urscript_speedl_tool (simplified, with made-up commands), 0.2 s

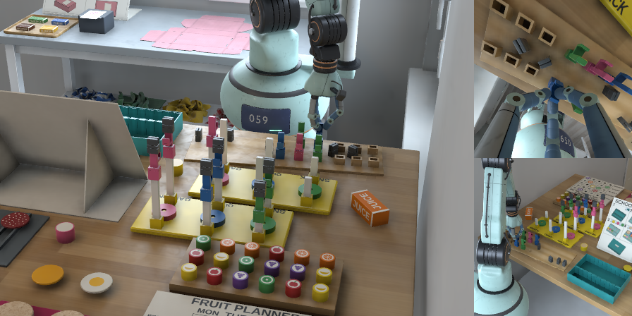R 226 784 1698, 0 100 0, -99 0 14, 7, tips 0 -12 146, 10 6 146, -10 5 146. Base. Camera 862, 1 46 89, 100 -1 0

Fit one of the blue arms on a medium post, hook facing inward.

speedl(in_tool([0.000, 0.000, 0.000, 0.00, 0.00, 0.00]), a=5)
rq_move(255)
set_thumb([0.000, 0.013, -0.007])
set_index([-0.015, -0.009, -0.008])
set_middle([0.015, -0.009, -0.009])
set_base([0.000, 0.000, 0.00])
